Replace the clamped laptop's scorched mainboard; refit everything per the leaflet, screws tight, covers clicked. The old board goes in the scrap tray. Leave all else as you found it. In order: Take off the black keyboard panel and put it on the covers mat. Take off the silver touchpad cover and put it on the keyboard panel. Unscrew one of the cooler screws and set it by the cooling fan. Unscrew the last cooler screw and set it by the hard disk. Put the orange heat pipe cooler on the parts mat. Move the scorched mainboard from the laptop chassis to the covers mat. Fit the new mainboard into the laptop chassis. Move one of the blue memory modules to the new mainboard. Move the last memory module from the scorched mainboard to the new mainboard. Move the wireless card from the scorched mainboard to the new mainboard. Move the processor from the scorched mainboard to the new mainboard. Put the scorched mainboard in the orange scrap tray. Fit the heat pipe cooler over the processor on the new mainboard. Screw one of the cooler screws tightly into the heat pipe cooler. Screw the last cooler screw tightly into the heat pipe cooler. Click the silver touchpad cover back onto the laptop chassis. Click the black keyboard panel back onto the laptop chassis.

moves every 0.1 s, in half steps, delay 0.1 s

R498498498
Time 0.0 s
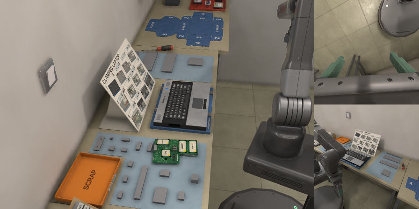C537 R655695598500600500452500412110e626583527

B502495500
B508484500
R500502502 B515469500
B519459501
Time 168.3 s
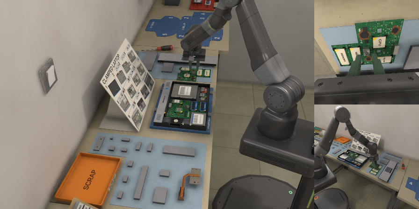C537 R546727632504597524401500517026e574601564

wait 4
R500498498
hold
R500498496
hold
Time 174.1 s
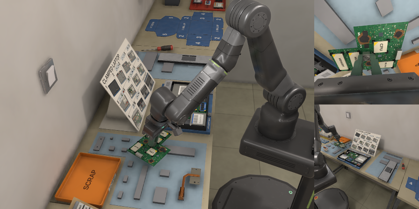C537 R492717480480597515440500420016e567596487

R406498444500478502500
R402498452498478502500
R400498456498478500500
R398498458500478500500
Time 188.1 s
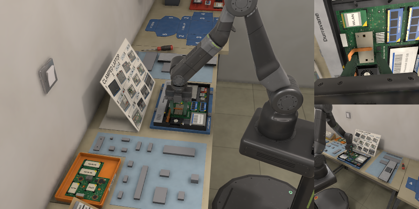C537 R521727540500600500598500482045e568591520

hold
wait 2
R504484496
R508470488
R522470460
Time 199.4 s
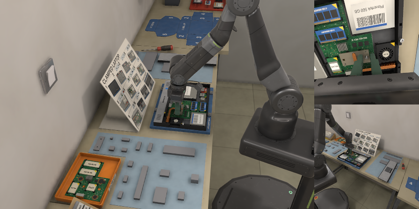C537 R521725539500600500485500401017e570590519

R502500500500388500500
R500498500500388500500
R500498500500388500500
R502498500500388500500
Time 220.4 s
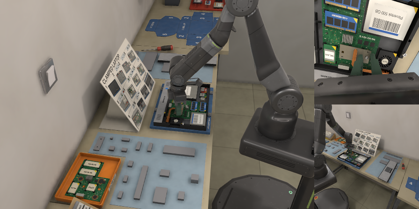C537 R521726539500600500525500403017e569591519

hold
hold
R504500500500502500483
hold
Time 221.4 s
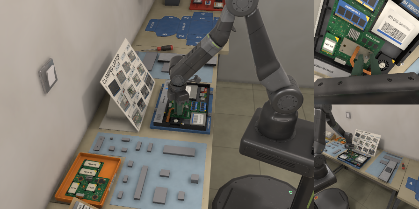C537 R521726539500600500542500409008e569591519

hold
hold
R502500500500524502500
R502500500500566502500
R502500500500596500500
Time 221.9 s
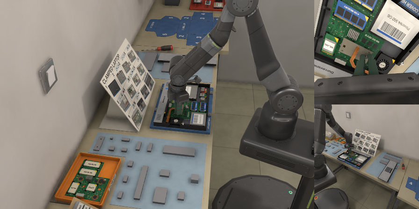C537 R521726539500600500536500407007e569591519

R502500500500606500500
R500500500500608500500
R502500500500608500500
R502500500500584500500
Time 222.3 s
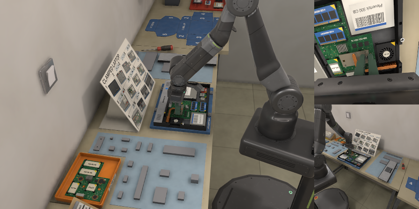C537 R521726539500600500462500407007e569591519

R502500500500542500500
hold
hold
R502500500500500500510
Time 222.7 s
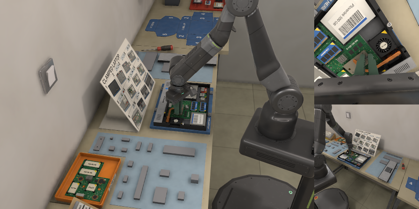C537 R521726539500600500430500428007e569591519

hold
hold
hold
hold
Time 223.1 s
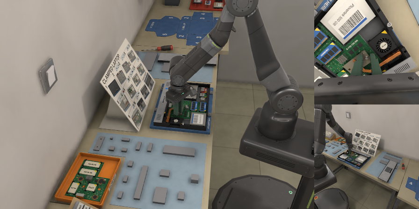C537 R521726539500600500430500428017e569591519

hold
R502484498500496502500
R502472496500490502500
R504474492500474500500
R504484486500456500500
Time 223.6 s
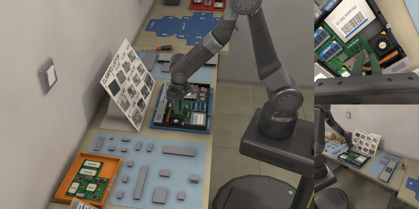C537 R521723538500600500435500424017e571589519

R506492476500432500500
R508498470500412500500
R508500468500402500500
R508498468500400500500
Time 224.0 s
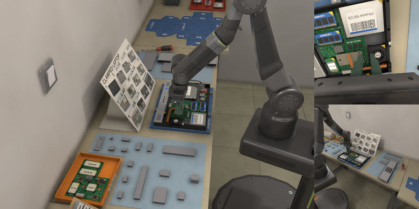C537 R522721533500600500484500401017e574588516

R508498468500398500500
R508498466500398500500
R508500466500398500500
R508500468500398500500
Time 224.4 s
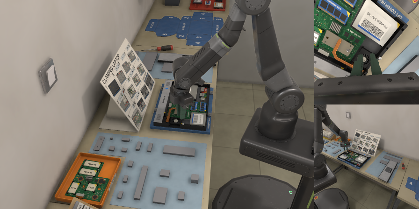C537 R523721526500600500557500418017e575587513

R508500470500406500500
R508498474500416500500
R506500480500438500500
R504500488500460500500
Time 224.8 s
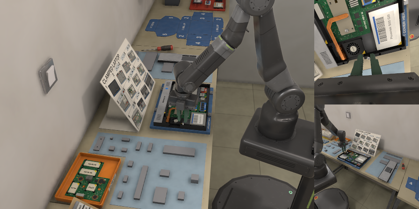C537 R525721519500600500595500470017e577587510

R504500494498480500500
hold
R502500500500500500500
hold
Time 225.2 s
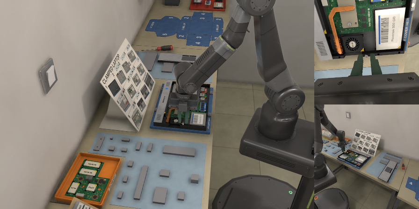C537 R525721518500600500599500483017e577587509

hold
R502502500
R502508500
R500510500
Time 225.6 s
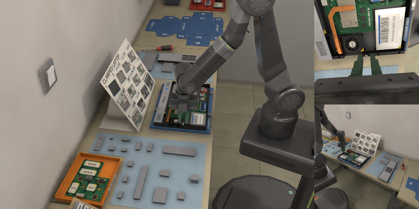C537 R525722518500600500599500483017e577587509

R500508500
R502504502
hold
hold
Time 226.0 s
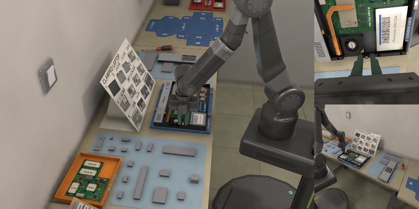C537 R525724518500600500599500483017e575588509

R502498500500500500497
hold
R500500500
hold
R502500500500500500497
R502498500
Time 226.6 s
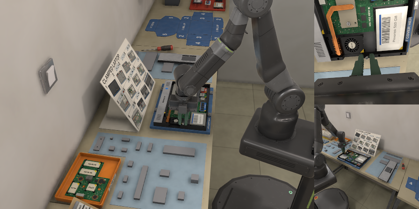C537 R525724518500600500599500483014e575588509

R502498500500500500497
hold
hold
hold
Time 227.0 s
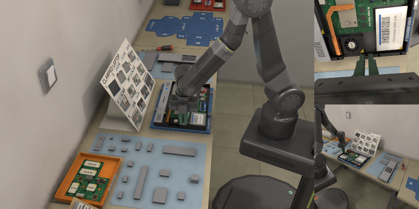C537 R525724518500600500599500483008e575588508

R502490502500498500497
R502482506500494500500
R500484520500480500500
R500490538500460500500
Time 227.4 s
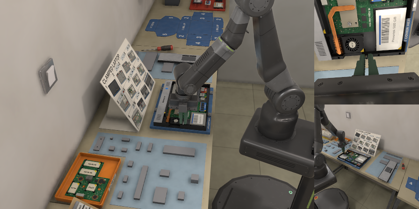C537 R525722518500600500599500485007e577587509

R498494562500436500500
R498498580500416500500
R498500592500402500500
R498500596500396500500
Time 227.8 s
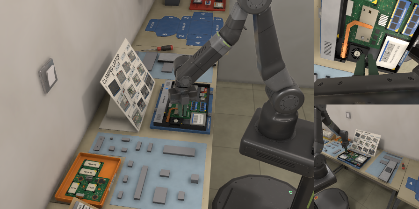C537 R524721533500600500593500538007e576587517

R498500588500404500500
R498500574500420500500
R498506550502444502500
R500512530502466500500
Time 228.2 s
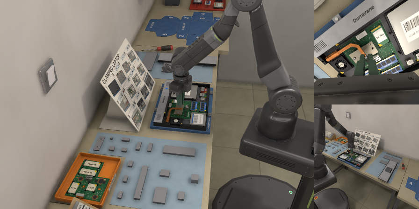C537 R523721549500600499555500583007e573589524

R502508512500484500500
hold
R502500500
hold
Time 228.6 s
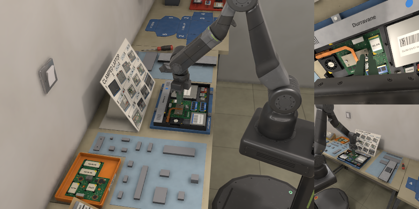C537 R523723553500600499541500591007e572590526

hold
R502502498
R502506498
R502508500
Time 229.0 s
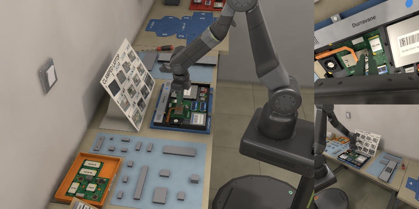C537 R523723553500600500542500591007e571590526

R502508500
R502506500
R502506500
R502504500
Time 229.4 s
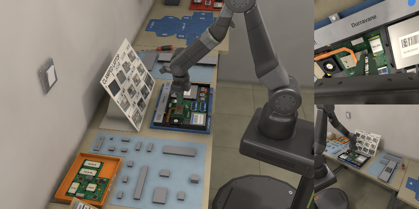C537 R523725553500600500542500591007e570591527

hold
hold
R502498500502546500500
R500498500502592500500
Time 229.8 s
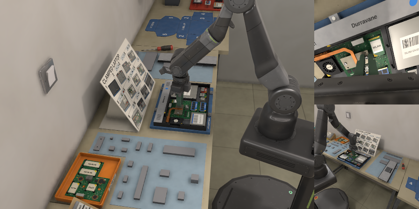C537 R523725553500600499542500591007e569591527

R500498500500610500500
R500498500500612500500
R500498500500612500500
R500498500500612500500
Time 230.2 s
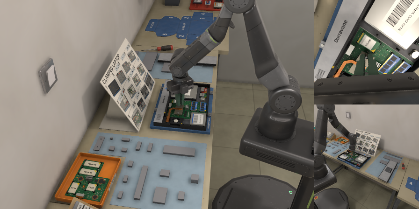C537 R523725553500600500592500538007e569591527

R500498500500612500500
R502498500500612500500
R502498500502612500500
R502498500502612500500
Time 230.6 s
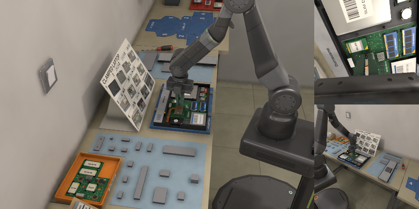C537 R523725553500600500590500457007e569591527

R500498500500612500500
R500498500500612502500
R500498500500612502500
R500498500500612500500
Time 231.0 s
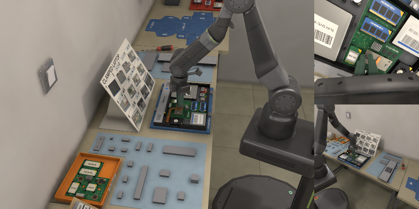C537 R523726553500600500518500402007e569591527

R502498500500612500500
R502498500500612500500
R502498500500612500500
R500498500500612500500
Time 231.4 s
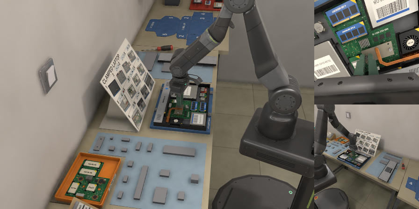C537 R523726553500600500448500415007e569591527

R500498500500612500500
R500498500502612500500
R500498500502610500500
R500498500500610502500
